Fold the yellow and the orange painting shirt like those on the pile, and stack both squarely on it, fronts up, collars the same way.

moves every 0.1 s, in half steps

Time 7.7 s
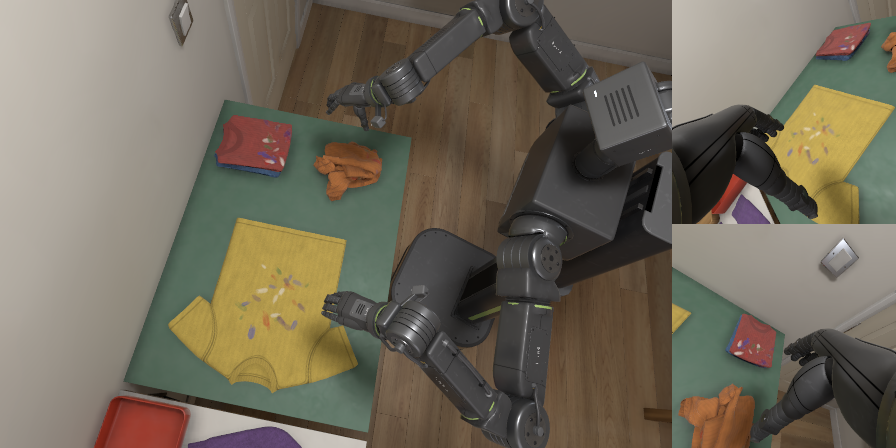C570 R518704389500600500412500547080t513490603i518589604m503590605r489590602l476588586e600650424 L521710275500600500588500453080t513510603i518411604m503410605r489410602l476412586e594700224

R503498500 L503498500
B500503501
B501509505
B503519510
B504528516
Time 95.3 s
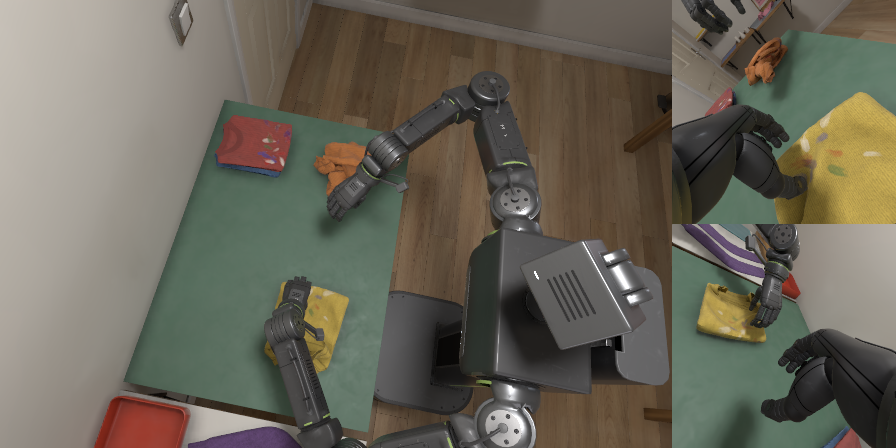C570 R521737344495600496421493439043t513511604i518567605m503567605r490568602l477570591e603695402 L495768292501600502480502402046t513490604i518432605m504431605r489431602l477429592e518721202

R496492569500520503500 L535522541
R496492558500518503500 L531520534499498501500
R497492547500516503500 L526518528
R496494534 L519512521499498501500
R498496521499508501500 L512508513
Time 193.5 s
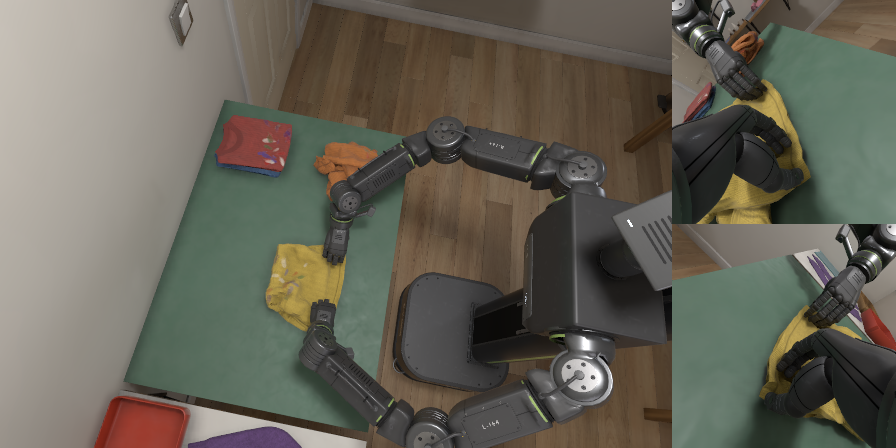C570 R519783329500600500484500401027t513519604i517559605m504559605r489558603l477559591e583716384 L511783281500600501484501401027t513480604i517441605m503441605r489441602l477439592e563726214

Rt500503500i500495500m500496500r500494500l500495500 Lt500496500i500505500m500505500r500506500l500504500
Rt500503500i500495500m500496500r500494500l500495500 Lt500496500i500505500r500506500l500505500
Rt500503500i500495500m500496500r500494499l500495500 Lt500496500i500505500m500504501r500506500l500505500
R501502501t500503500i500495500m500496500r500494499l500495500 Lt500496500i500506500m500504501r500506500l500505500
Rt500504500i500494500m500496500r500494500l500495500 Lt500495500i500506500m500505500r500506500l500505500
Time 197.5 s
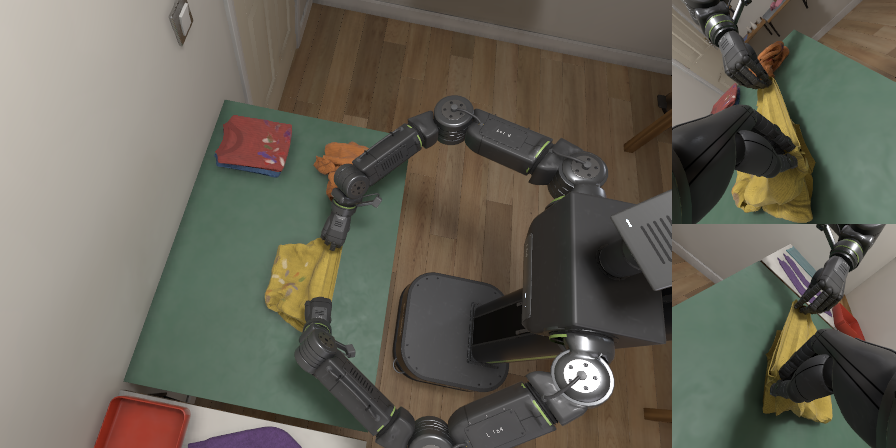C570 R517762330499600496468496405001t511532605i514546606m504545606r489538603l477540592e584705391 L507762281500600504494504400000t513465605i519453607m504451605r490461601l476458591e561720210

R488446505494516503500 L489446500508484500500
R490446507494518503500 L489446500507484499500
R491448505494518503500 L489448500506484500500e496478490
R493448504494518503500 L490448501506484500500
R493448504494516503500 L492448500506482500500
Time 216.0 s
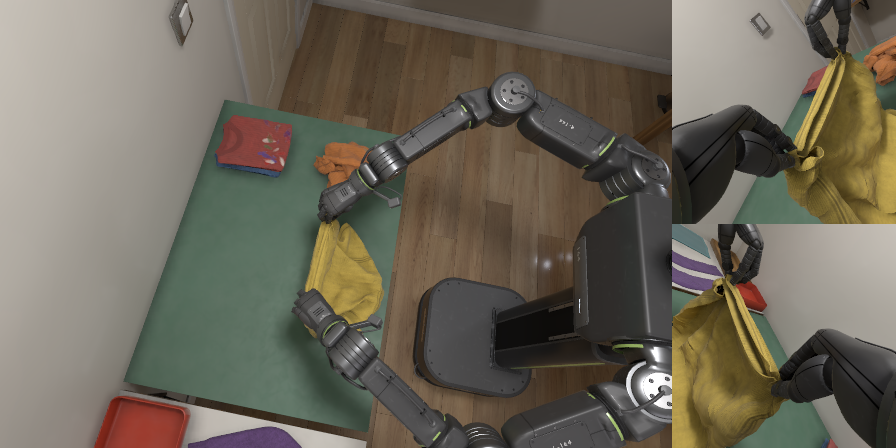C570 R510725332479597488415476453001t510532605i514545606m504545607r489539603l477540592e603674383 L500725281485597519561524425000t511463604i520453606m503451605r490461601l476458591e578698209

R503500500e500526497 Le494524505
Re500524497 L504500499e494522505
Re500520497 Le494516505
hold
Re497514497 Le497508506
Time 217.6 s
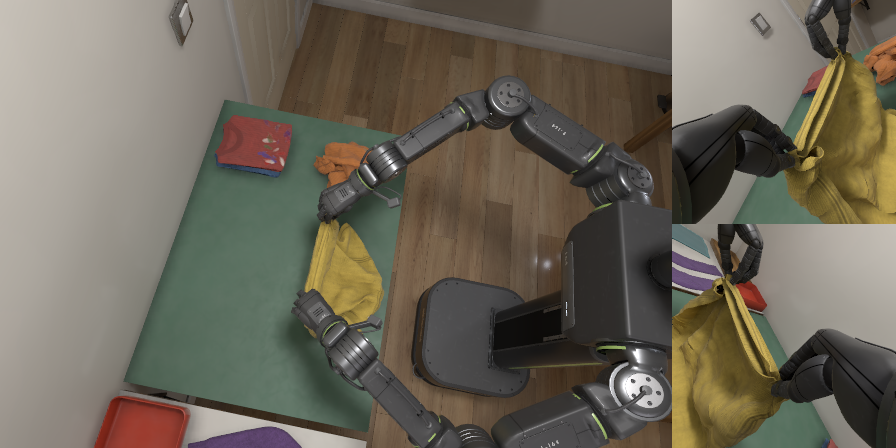C570 R509726331479597488415475453001t510532605i514545606m504546607r489539603l477540592e603679385 L500725281485597519561525425000t511463604i520453606m503451605r490461601l476458591e576703208

R520498501 L520498498 B507501500
R524498500 L521500500 B508501499
R526498498 L524500500 B509502499
R527500500 L527498500 B510502500
R530500500 L530498497 B511502500
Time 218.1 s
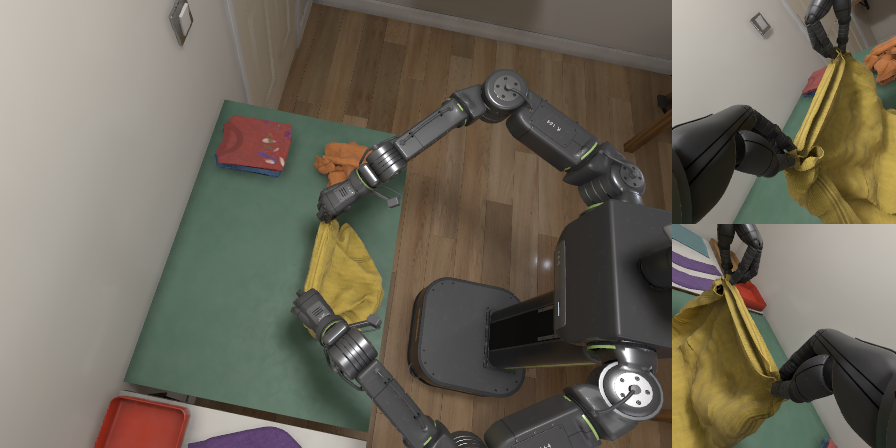C570 R509726332479597488415475453001t510532605i514545606m504545607r489539603l477540592e601677388 L499726281484597519561525425000t511463604i520453606m503451605r490461601l476458591e573704205

R531500499 L531498499 B512502500
R534498501 L534498499 B513502499
R535498500e515486513 L535498500 B513502500
R537498499e516488515 L537498499 B514503500
R540498499 L538498497 B514503500
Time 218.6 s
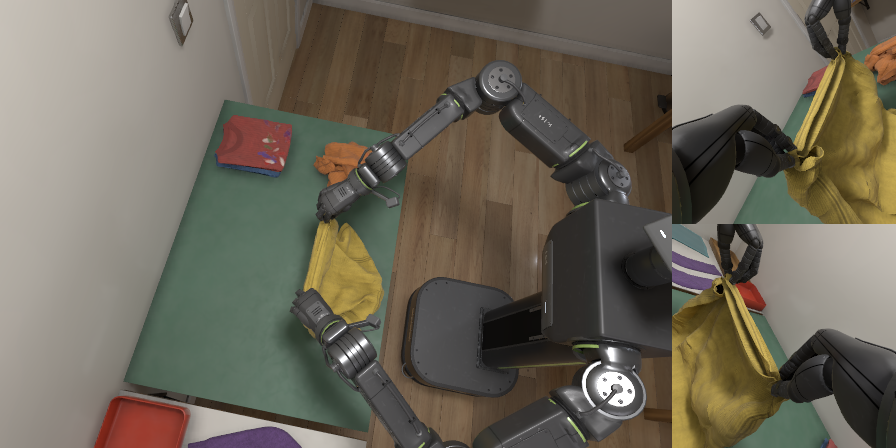C570 R509725332478597488415475453001t510532605i514545606m504546607r489539603l477540592e597675392 L499725281484597519561525424000t511463604i520453606m503451605r490461601l476458591e568704201

R541498498 L540498496 B515503499
R541500500 L541500498 B515503499
R543500499 L543498499 B516503499
R543500499 L543500499 B516502500
R544498498 L544498498 B517502500
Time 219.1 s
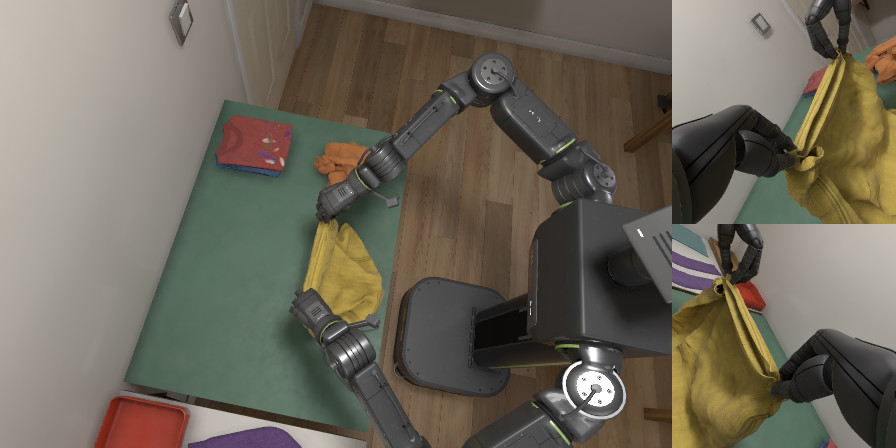C570 R509726332478597488415475453001t510532605i514545606m504546607r489539603l477540592e594675396 L499726282484597519561525424000t511463604i520453606m503451605r490461601l476458591e563705196

R544498500 L545498499 B517503500
R545498499 L547498498e512496481 B517504499
R545500499e521496516 L545500496e512494481 B517503499
R547498498 L545498496 B517503499
R545500499 L545498499 B517503500
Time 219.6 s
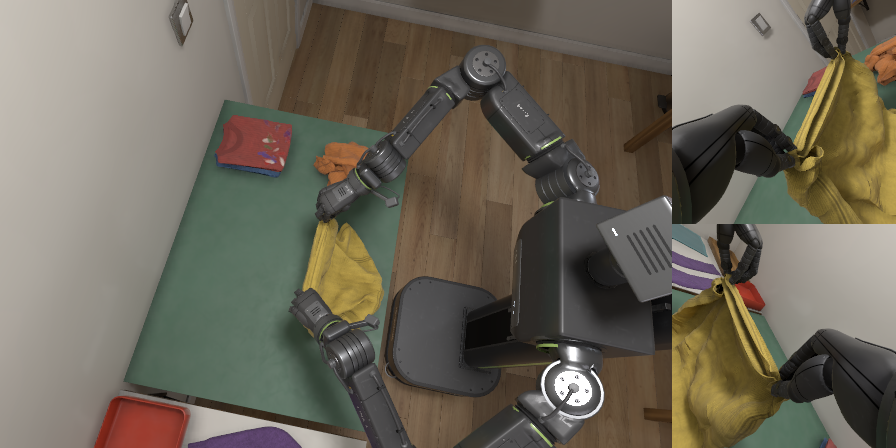C570 R508725332478597488415475454001t510532605i514545606m504546607r489539603l477540592e589674401 L498725282484597519560525424000t511463604i520453606m503451605r490461601l476458591e556704192

R545500499 L545498499 B517503500
R545500499 L547498498 B517503500
R545500499501498499500 L544498498500498500500 B516503499
R544498498 L544498498 B516503499
R544498498 L544498498 B516503499
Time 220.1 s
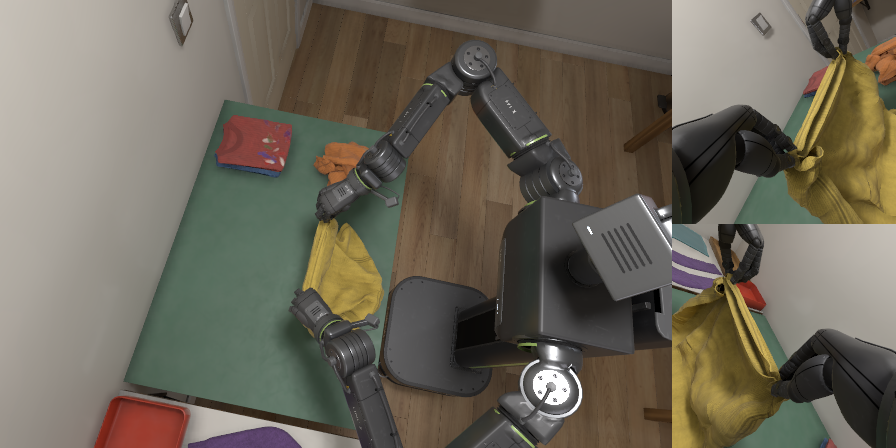C570 R508725332479597488415476453001t510532605i514545606m504546607r489539603l477540592e586675405 L498725282484597519561525425000t511463604i520453606m503451605r490461601l476458591e550704189

R541498498500500500500 L543500499 B515503500
R540500499 L540500499 B515502500
R538500500 L540498499 B514502500
R538500500 L537498499 B514503499
R535500500 L536498497 B513503499
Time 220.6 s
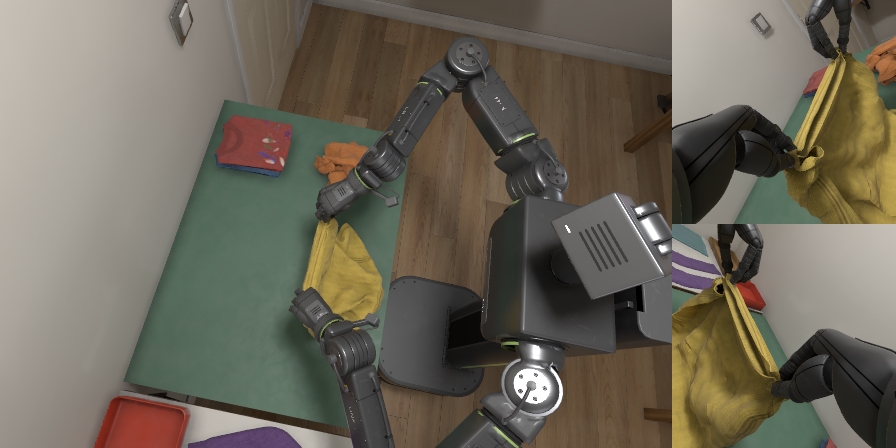C570 R508726332478597488415475453001t510532605i514545606m504546607r489539603l477540592e582677408 L498725282484597519561525425000t511463604i520453606m503451605r490461601l476458591e544704186

R534498499e517498509 L534498496 B513502500
R531498499e515496508 L533500497 B511502500
R530498500 L530500500 B511502500
R528498498 L528498498 B510502500
R526498498 L526498498 B509501500
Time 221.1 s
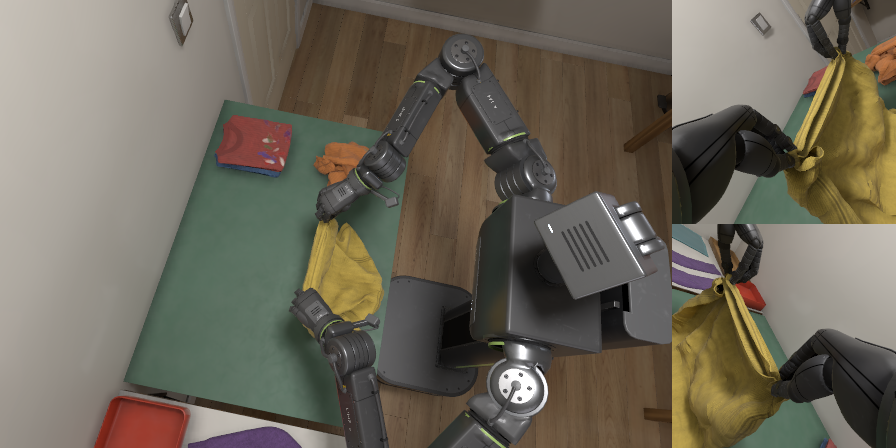C570 R508725332479597488415476453001t510532605i514545606m504546607r489539603l477540592e579677410 L498725282484597519561525425000t511463604i520453606m503451605r490461601l476458591e540704185

R523500501 L523498498 B508501499
R523500501 L521498500 B507501499
R520498501 L518498499 B506501500
R516498499 L516498499 B505501500
R513498499 L513498499 B504501500
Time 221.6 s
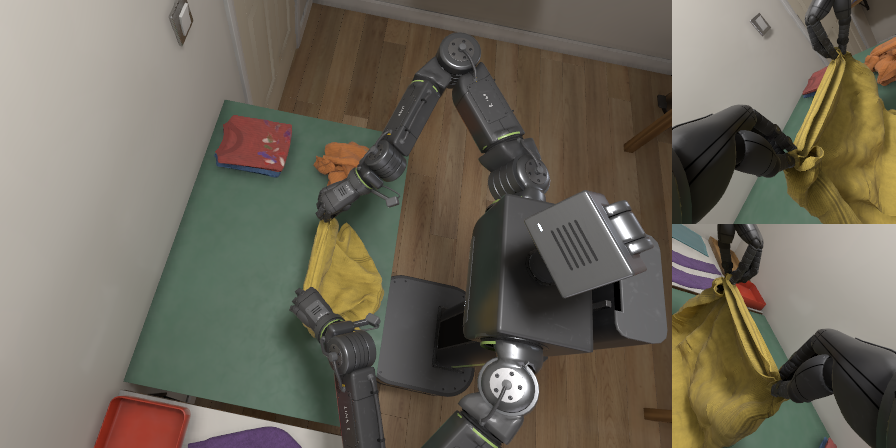C570 R509725332479597488415476453001t510532605i514545606m504546607r489539603l477540592e578677411 L499725282484597519561525424000t511463604i520453606m503451605r490461601l476458591e537704184

R510500499 L510500499 B503501500
hold
hold
L504498499
R504498502
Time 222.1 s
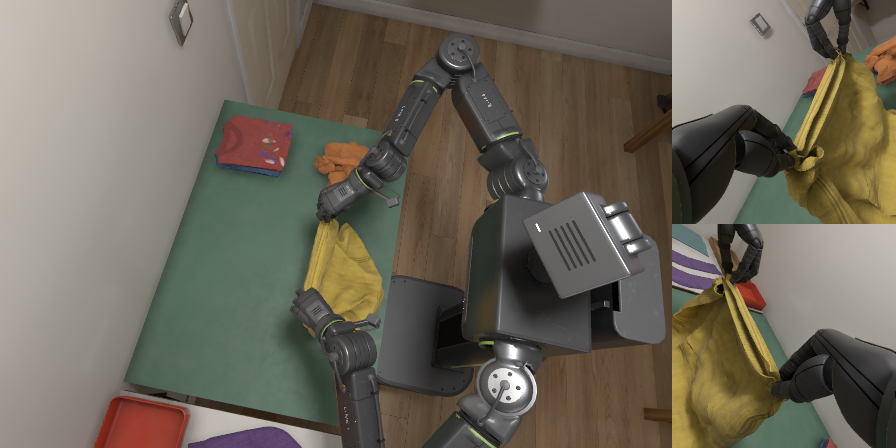C570 R509726332479597488415476453001t510532605i514545606m504546607r489539603l477540592e578677411 L499726282484597519561525424000t511463604i520453606m503451605r490461601l476458591e536704184

hold
hold
hold
R497502500 L497502500
R490506501 L490506501
R479514503 L479514503499500499500
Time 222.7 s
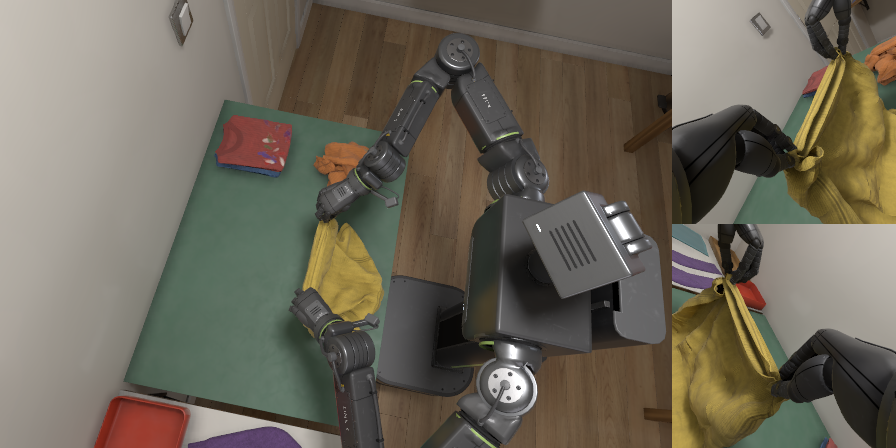C570 R508726332479597488415476453001t510532605i514545606m504546607r489539603l477540592e577678411 L498726282485597519561525424000t511463604i520453606m503451605r490461601l476458591e536704184

R467520506501500499500 L466520504
R457526507 L456526505
R447530508501500499500 L449530506499500499500
R443534509501500499500 L444536507496498498500
R443536509501500499500 L443538509
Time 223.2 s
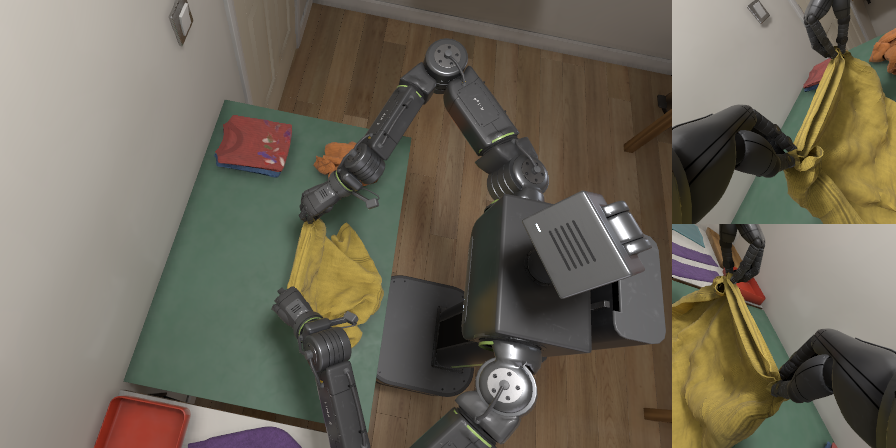C570 R498732334480597489415478453001t510532605i514545606m504545607r489539603l477540592e572679409 L488733283486598517561522424000t511463604i520453606m503451605r490461601l476458591e533707187

R443538509501500499500 L443538509
R446538509503500497500e460502474 L446538509497500500500
R449538509 L450538508
R451536509501500499500 L453538508497500497500
R453540511501500499500 L453540508
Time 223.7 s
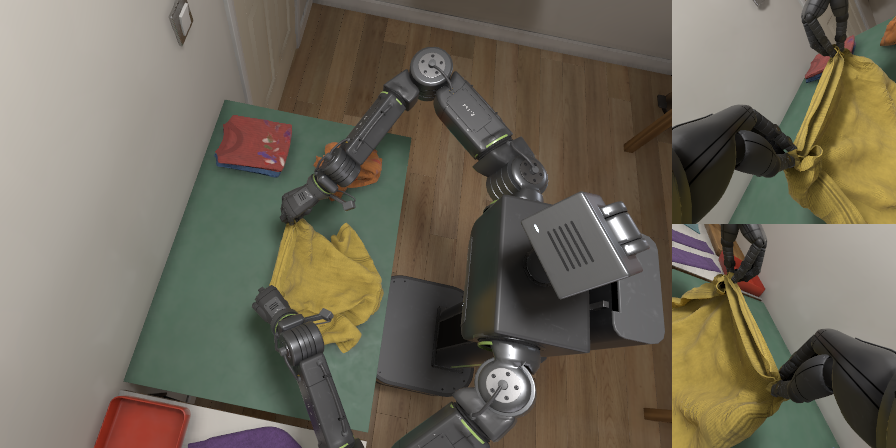C570 R486741335483598490414480452001t510532605i514545606m504545607r489539603l477540592e564681404 L476741285488598516562520424000t511463604i520453606m503451605r490461601l476458591e530711193

R453542511501498499500 L453542508
R453546511 L451544509497500500500
R453546511501500499500 L451546509e483510535
R453546511501500499500 L451548509497502500500
R453548511503498497500 L454548509497502500500
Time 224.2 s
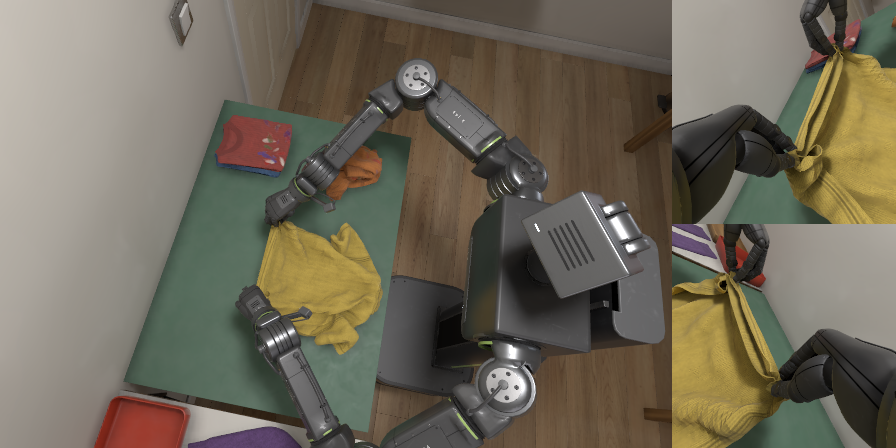C570 R476751338485598491415482451001t510532605i514545606m504545607r489539603l477540592e557684398 L466751287489598514561518423000t511463604i520453606m503451605r490461601l476458591e526714200

R454550509 L456550508496502498500
R454550509503498497500 L456548508
R457548509 L456548508497502500500
R457544509501500499500 L459546508497502500500
R461544508501498499500 L461544508496502498500
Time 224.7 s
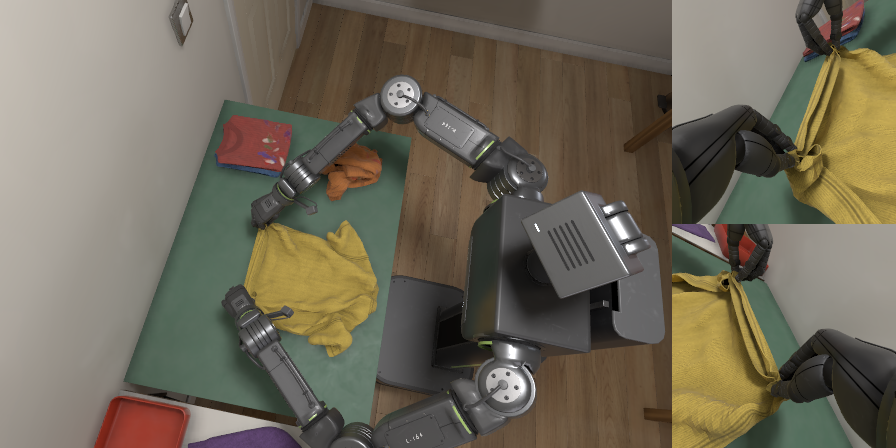C570 R466761340487599492415485450001t510532605i514545606m504545607r489539603l477540592e549687391 L456761289491599512560515422000t511463604i520453606m503451605r490461601l476458591e523717208

R463542507503498497500 L463542507496502498500
R466542507503498497500 L464540506496502498500
R466540507504498496500 L467538506496502498500
R467540508504498496500 L467538506494502497500
R467540506504496496500 L469538507494504497500
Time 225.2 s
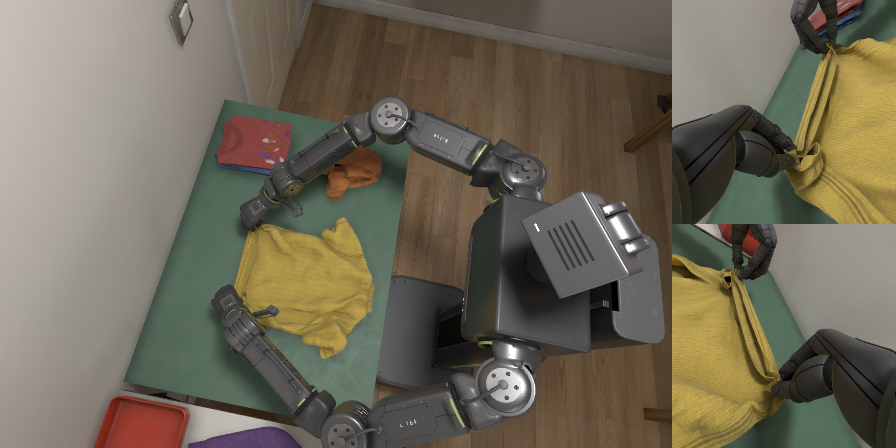C570 R458770341490599494416489448001t510532605i514545606m504545607r489539603l477540592e545698384 L449770291494599509559511420000t511463604i520453606m503451605r490461601l476458591e520719218

R469540507503496494500 L469538507494504497500
R471538507505496493500 L470538506494504497500
R474534507 L473534506493504498500
R479530503504496496500 L477528505493504498500
R486522502 L484520504
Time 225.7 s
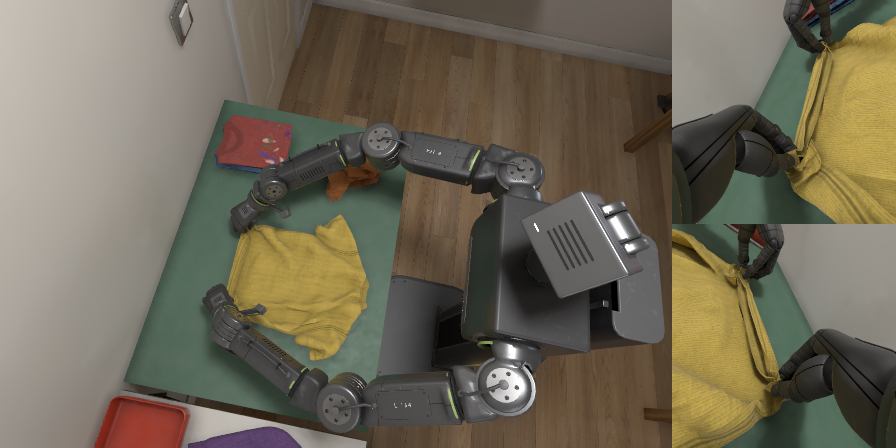C570 R452778342495600496417493445001t510531605i514545606m504545607r489539603l477540592e541709373 L442778292497600506556507418000t511463604i520453606m503451605r490461601l476458591e518720231

R491516502503498497500 L493514501496502498500
L497508500
hold
hold
hold
hold
